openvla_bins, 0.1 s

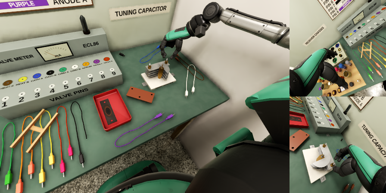R 112 -194 570, -10 59 80, -91 -38 17, 20, tips 15 30 124, 24 64 125, 7 65 125, -10 40 66, -21 39 59. L -466 111 114, -7 58 81, 46 74 -49, 96, tips 15 12 123, 21 -106 124, 4 -106 125, -13 -107 122, -28 -104 102. Base. Head -28 47. Camera 1260, 7 -58 -81

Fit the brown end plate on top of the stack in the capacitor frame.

122 132 120 127 140 142 125 128 124 128 128 133 128 128 133 128 128 128 128 128 128 128 128 128 128 128 128 128 255 128 128 128 128 128 128 128 128 128 128 128 128 128 128 128 128 128 128 128 128
